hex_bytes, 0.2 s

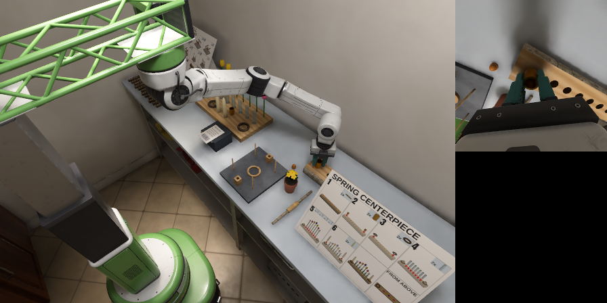R 328 976 741, 0 100 0, 98 0 -21, 29. Base. Camera 1057, -6 76 65, 100 8 0

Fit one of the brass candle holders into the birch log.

8058098018027FFD2AC79800800800
